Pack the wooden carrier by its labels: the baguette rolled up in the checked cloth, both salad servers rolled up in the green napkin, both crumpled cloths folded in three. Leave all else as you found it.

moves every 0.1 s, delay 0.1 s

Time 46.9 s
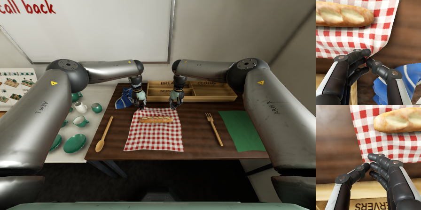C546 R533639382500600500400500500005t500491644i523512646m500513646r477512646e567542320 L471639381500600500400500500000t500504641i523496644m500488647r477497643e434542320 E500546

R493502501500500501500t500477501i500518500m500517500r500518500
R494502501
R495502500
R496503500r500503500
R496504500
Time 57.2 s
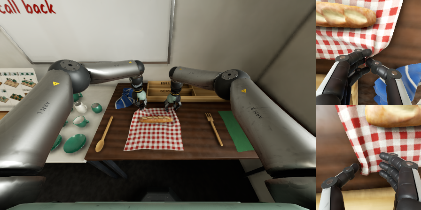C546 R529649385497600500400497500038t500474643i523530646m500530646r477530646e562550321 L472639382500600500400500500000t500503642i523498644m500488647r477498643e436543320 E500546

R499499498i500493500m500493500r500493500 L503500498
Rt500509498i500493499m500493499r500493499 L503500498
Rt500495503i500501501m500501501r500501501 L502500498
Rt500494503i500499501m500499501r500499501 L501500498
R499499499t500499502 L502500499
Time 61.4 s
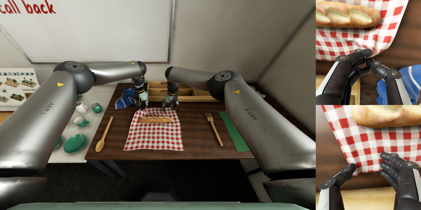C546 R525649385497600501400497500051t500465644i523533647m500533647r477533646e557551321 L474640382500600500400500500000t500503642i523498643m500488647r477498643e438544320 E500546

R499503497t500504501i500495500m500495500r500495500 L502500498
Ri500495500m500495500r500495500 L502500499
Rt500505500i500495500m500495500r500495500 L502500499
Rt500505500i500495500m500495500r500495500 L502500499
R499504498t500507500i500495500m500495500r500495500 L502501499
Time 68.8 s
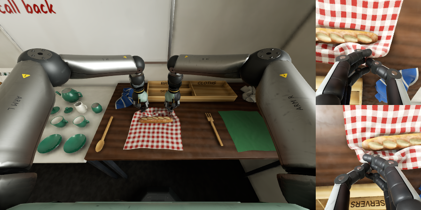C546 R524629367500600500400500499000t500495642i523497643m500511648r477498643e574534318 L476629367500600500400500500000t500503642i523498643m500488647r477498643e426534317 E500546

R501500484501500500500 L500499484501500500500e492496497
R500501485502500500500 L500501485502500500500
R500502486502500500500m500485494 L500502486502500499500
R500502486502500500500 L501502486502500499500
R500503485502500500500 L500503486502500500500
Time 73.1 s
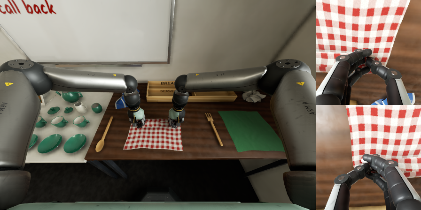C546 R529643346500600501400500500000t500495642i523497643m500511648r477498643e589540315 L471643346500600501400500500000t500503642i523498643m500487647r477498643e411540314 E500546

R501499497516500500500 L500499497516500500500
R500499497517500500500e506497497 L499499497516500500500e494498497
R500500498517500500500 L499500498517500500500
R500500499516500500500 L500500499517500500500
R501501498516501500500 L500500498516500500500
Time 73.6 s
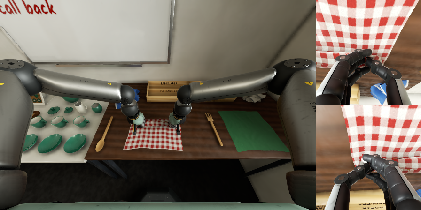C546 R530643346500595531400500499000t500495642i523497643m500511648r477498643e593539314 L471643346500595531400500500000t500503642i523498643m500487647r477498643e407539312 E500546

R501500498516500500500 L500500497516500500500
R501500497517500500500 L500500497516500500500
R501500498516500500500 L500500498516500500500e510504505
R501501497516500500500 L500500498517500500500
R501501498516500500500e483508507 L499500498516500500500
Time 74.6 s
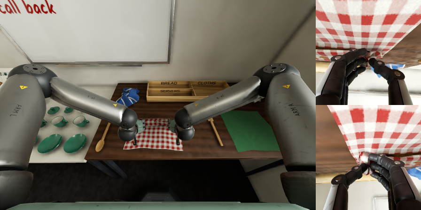C546 R530643346500575567400500500012t500486643i523513646m500516646r477513646e587543316 L471643346500574567400500500013t500514644i523485646m500483646r477485646e413544315 E500546

Rt500493501m500505500 Lt500508500
Lt500503500
Ri500502500
R501499498
L499499498
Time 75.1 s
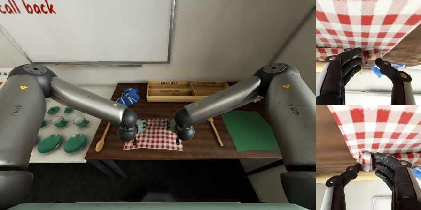C546 R530643346500575567400500500030t500475645i523523646m500523646r477523646e587543316 L471643346500574567400500500030t500525645i523477647m500477646r477477647e413544315 E500546

R502499498
L498499498
R502499498
Rt500498500i500502500m500502500r500502500 L498499498t500502500i500498500m500498500r500498500
R501498495t500495500i500505500m500505500r500505500 L498498496t500505500i500494500m500495500r500494500
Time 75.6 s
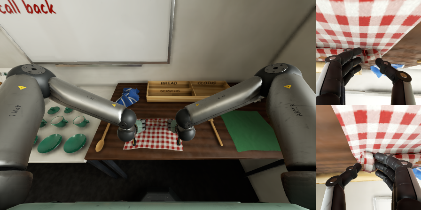C546 R531642346500575567400500500030t500475645i523523646m500523646r477523646e588543316 L470643346500574567400500500030t500525645i523477647m500477646r477477647e412544315 E500546

R502497492t500491500i500509500m500508500r500509500 L498496493t500508500i500491500m500491500r500491500
R502495489t500491500i500509500m500508500r500509500 L498494489t500508500i500491500m500492500r500491500
R502493487i500506500m500506500 L498493486t500506500i500494500r500494500
R501492486r500503500 L498492486
R500491486t500499500m500501500e487487502 L499491486499500500500i500499500r500499500
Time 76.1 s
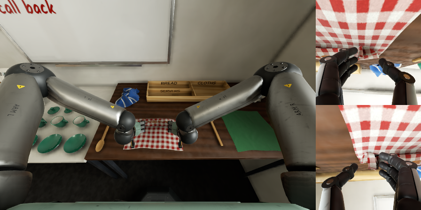C546 R532640341499575567400500499048t500466645i523532647m500532646r477532646e587543316 L468640341500574567400500500047t500533645i523468647m500468646r477468647e412543315 E500546

R500492488495501499500t500496500i500504500m500504500r500503500e495482499 L500492487495499501500t500504500i500497500m500496500r500497500
R500492489490501499500t500494500i500505500m500505500r500505500 L500492488490499501500t500506500i500495500m500494500r500495500
R499491489488500500500t500495500i500505500m500505500r500505500 L500491489488500500500m500495500
R498491489488500500500 L501491490487500500500
R498491489487500500500 L501491490487500500500
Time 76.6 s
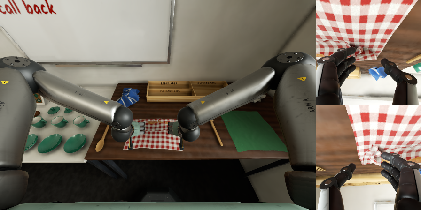C546 R532637335500583556400500500057t500462645i523537647m500537646r477537646e587535315 L468637335500583556400500500058t500538645i523463647m500463646r477463647e410538313 E500546

R497490490487500500500t500499500 L500490490487500500500
R497490490487500500500 L500490490487500500500
R497490490487500500500 L500490490487500499500e491491492
R497489490487500500500 L500490490487500499500e492490492
R496490491488500500500 L501490491488500500500e493494495
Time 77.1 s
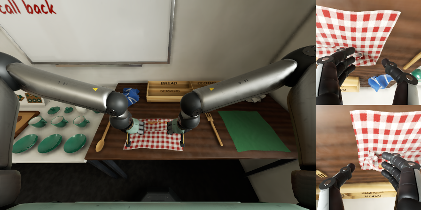C546 R530631329500595532400500500059t500461645i523538647m500537646r477538646e594530311 L468631329500595532400500500059t500539645i523463647m500462646r477463647e403531308 E500546

R497493494493500500500 L500494494493500500500e497497497
L500497498e499499499
hold
hold
hold
hold
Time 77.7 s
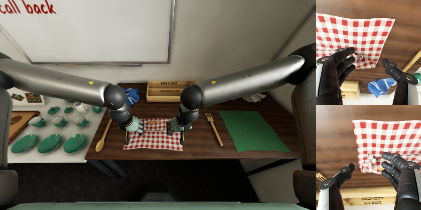C546 R529630328500597526400500500059t500461645i523538647m500538646r477538646e594529311 L468630328500597526400500500059t500539645i523463647m500462646r477463647e402530307 E500546

R500500499
R500500500
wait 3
R500500498500492498500 L500500498500508503500
R500500497500485496500 L500500497501515505500
R500500496501482494500e495495501 L500500497501518506500
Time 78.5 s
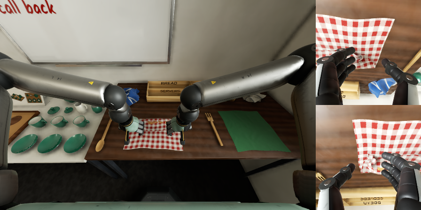C546 R529630328500597526400501496059t500461645i523538647m500538646r477538646e594529311 L468630327500597526400499504059t500539645i523463647m500462646r477463647e402530308 E500546

R500500496501481494500e494494501 L500500497501518506500
R499500497501482494500 L500500498501518505500
R499499497501482495500 L500500498501518505500
R500500497501482495500 L499500497501518506500
R500500496501482495500 L500500497501518506500
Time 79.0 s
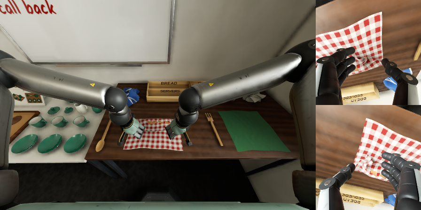C546 R529631326501596528408512462059t500461645i523538647m500538646r477538646e592527311 L468631327499596528408488537059t500539645i523463647m500462646r477463647e403529308 E500546

R500500496501482494500 L500500497501518506500e503498501
R500500496501482494500 L500500496501518506500
R499501496501482494500 L499500496501518506500
R499501496501482495500 L499501497501518505500
R500501497501482495500 L500501497501518505500
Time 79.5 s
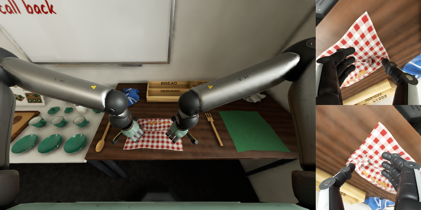C546 R529631325502595530428522434059t500461645i523538647m500538646r477538646e590526312 L467631325498595530427478565059t500539645i523463647m500462646r477463647e405529309 E500546

R500501497501483494500e496497500 L500500497501517506500e503496501
R500501496501482494500 L500500496501518506500
R499500495501482495500 L499500496501518506500
R500500495501482495500 L499501496500518506500
R500501496501482494500 L500501497501518506500
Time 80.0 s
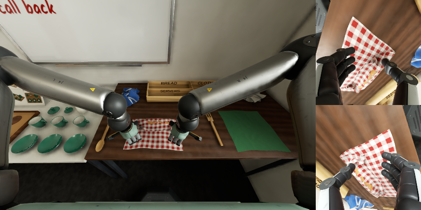C546 R529632323501595532456529415059t500461645i523538647m500538646r477538646e588525312 L467631324499595532456470585059t500539645i523463647m500462646r477463647e405527308 E500546

R500501497501482494500 L500501497501518505500
R499501496501482494500 L500501497501518505500
R499501496501482495500e498498500 L500501496501518506500
R500501496501482495500 L500500496501517506500
R500500496501483494500 L500500496501517506500e502497500
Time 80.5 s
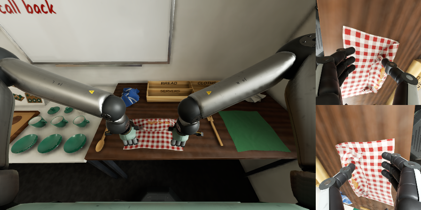C546 R528633322500594534491534406059t500461645i523538647m500538646r477538646e587525312 L467633323500594534491466594059t500539645i523463647m500462646r477462647e405528309 E500546

R500501495501483493500 L499501496501517507500
R499501496501483493500 L499501496501517507500
R499501496501482493500 L500501496501518507500
R499501495501482493500 L500502496501518507500
R499502495501483493500 L500502496501517508500
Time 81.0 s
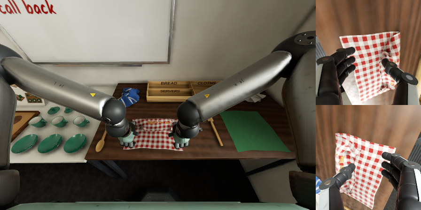C546 R528633320501593536526534410059t500461645i523538647m500538646r477538646e584524313 L467633321499593536525466590059t500539645i523463647m500462646r477462647e407527309 E500546

R499502495501483493500 L499501496501517508500
R500502496501483493500 L500501496501518507500
R499501496501483493500e492498501 L500502496501517507500e503499501
R499502495501482492500e491497501 L500502495501517507500e505498502
R499502495501482492500 L500501495501517507500
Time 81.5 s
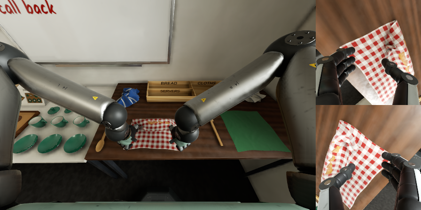C546 R527635318501593537558530424059t500461645i523538647m500538646r477538646e580524314 L466635320498593537558470576059t500539645i523463647m500462646r477462647e409527310 E500546

R499502495501483493500 L499502495501517507500
R500502495501483493500 L499503496500517507500
R500502495501483493500 L500502496501517507500
R499502495501483493500 L500502495501517507500
R499502495500483493500 L500502495501517508500
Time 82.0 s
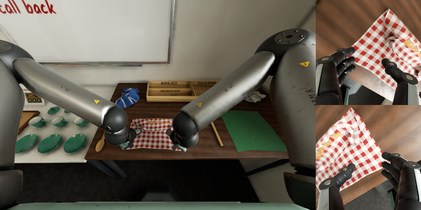C546 R527636316502592540583521448059t500461645i523538647m500538646r477538646e575524315 L466636318499592539583479552059t500539645i523463647m500462646r477462647e411527311 E500546

R499503495501483493500 L500502495501517507500
R499503494501483493500 L500502495501518507500e502501501
R499503494501482493500 L499503495501518507500e503500501
R499502495501483493500 L500503495501517507500e499508502
R500502495501485494500 L501502495501515507500e482540504
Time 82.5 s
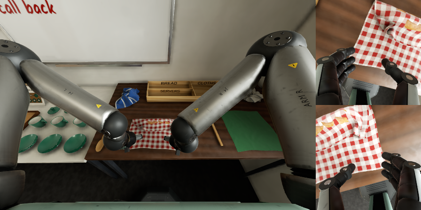C546 R526638314501591541597509479059t500461645i523538647m500538646r477538646e571525316 L466638316499591541597491522059t500539645i523463647m500462646r477462647e414528312 E500546

R499502495500486495500 L499502497501514506500e471559500
R499502496500489496500 L497503498500510505500
L499501499500505502500e493514498
R501499499501499499500
L501499498501500500500
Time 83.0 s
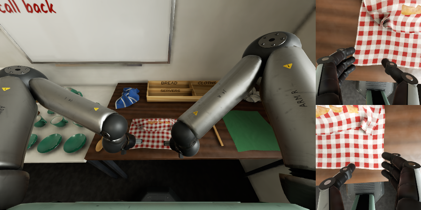C546 R526638312500591542600500500059t500461645i523538647m500538646r477538646e570525316 L466638315500591541600500500059t500539645i523463647m500462646r477462647e407544313 E500546

R500500499500500500500
L500500499
hold
Lt500501500i500497500m500499500r500498500
Lt500509502i500485501m500491502r500485501
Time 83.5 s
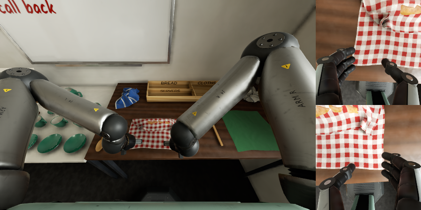C546 R526639312500591542600500500059t500461645i523538647m500538646r477538646e569525316 L465639315500591542600500500059t500539645i523463647m500462646r477462647e406545313 E500546

Lt500518504i500466500m500479503r500466500
Lt500528502i500445487m500469501r500444487
Lt500530498m500472498
Li500471486r500472486
Li500487491r500487491
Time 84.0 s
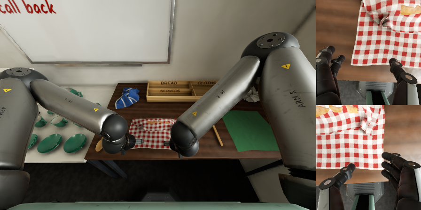C546 R526639312500591542600500500059t500461645i523538647m500538646r477538646e569525316 L465639315500591542600500500111t500563648i523414640m500434649r477413640e406545313 E500546

Li500492494r500491493
Li500494495
Rt500498500i500502500m500502500r500502501
Rt500491502i500514501m500509502r500514502
Rt500482503i500530500m500521503r500530500
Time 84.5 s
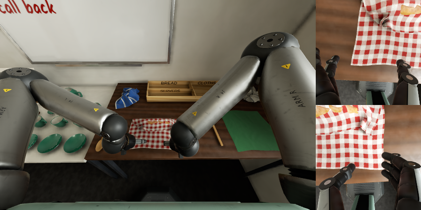C546 R526639312500591542600500500059t500461645i523538647m500538646r477538647e569525316 L465639315500591542600500500126t500575645i523399630m500427647r477397629e406545313 E500546

Rt500472502i500550491m500529501r500550490
Rt500470498i500545487m500528498r500544487
Ri500535483r500532486
Rt500488497i500519488r500519488
Ri500511492r500512491
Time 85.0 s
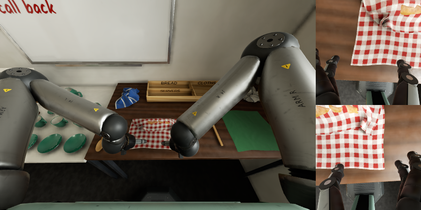C546 R526639312500591542600500500123t500430647i523592637m500571647r477591638e569525316 L465639315500591542600500500126t500576645i523398629m500427647r477397629e406545313 E500546

hold
Rt500502500m500497500 Lt500496500m500503500
R500500498499500500500t500506500m500494500 L500500498499500501500t500493500m500506500
R499501498t500509500m500491500 L500500497t500490500m500509500
R499501499499500500500t500511500m500490500 L500500498499500500500t500489500m500510500e499498499
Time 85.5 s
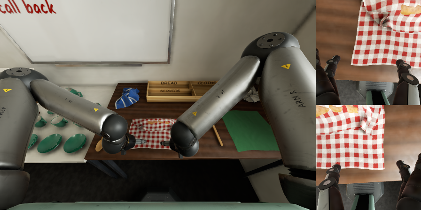C546 R526639312500591542600500500125t500428645i523602629m500570647r477602629e569526316 L465639314500591542600500500125t500573645i523398629m500430647r477397629e407545313 E500546

R499501499t500510500m500489500 L500501498t500490500m500511500e499494499
R499501499499500500500t500508500m500489500 L499502498499500500500t500491500m500511500e500493499
R499502499499500499500t500506499m500489499 Lt500493500m500511500e500493499
R500502499499500499500t500505499m500489499 L500501498499500500500t500494500m500511500
R499502498499500500500t500506499m500489500 L500502498499500500500t500494500m500511500e503494500
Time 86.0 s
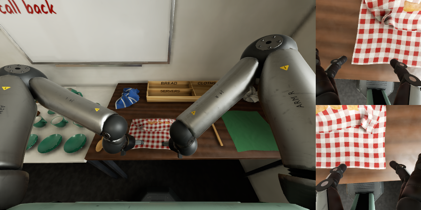C546 R525640312501592540600499500096t500441646i523602629m500554647r477603629e569527317 L465640314499592540600501500096t500559645i523398629m500446647r477397629e407542313 E500546

R499502498499500500500t500507500m500489501 L500502498499500501500t500493500m500511500e504491501
R500502499499500500500t500508500m500494501 L501501499499500501500t500492500m500511500e501492500
R500502499499500500500t500509500m500495500 L500502499498500500500t500491500m500505500e500494498
R499501499499500500500t500509500m500495500 L500502498t500491500m500504500e501493499
R499502499499500500500t500509500 L500502498499500500500t500491500e503494500
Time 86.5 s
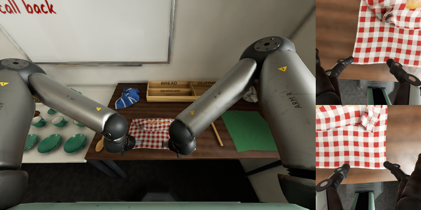C546 R525642312501593538600499500073t500451645i523602629m500541647r477603629e569528317 L464642314499593538600501500071t500549645i523398629m500460647r477397629e409538313 E500546

R500503499499500500500t500509500m500497500 L500502499t500491500e503496500
R500502499499500500500t500500499i500499500m500495499r500499501 L500502499499500501500t500501499i500501501m500506499
R500502499499500499500t500499500i500500499m500499500r500501500 L500502498498500501500t500501500i500499500m500501500
R500502499499500499500t500502500i500501499 L500502498t500499500
R500503499499500500500t500503500i500501499m500498500r500499500 L500503499499500500500t500497500m500501500
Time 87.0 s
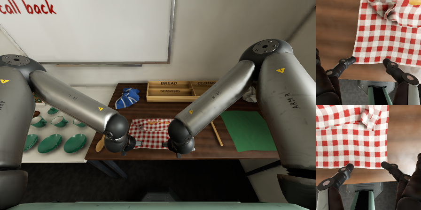C546 R524643312502593536600498500062t500456645i523601630m500536646r477603629e569529317 L464643313498593536600502500061t500544645i523398629m500464646r477397629e410537313 E500546

R500503499499501500500t500507500i500500501m500491499r500497502 L501503499499500500500t500493499i500503503m500509499r500502502
R501503499499501500500t500501500i500500501m500501500r500501499 L501502499t500499500i500501500m500499500r500500499
R500503499499500500500t500502500r500502498 L500502499t500498500
R500503499r500502498 L500503499i500499499
R500503498r500504496 L501503499i500496496r500496496
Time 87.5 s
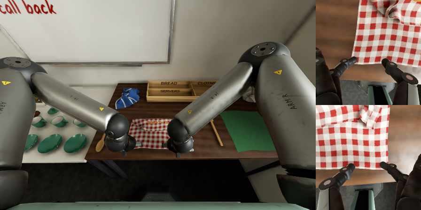C546 R524645312502594534600498500057t500460645i523603629m500535647r477599632e570531318 L464645313498594534600502500057t500540645i523400632m500465647r477400631e409538313 E500546

R500503499i500502498r500503498e498501500 L501504499i500496496r500496496
R500504499i500502498r500503498 L500504499r500496496
R500503499r500504496 L500503499i500496496r500496496
R500503499 L500503499i500496496r500496496
R501503499r500503497 L500503499i500496496r500496496
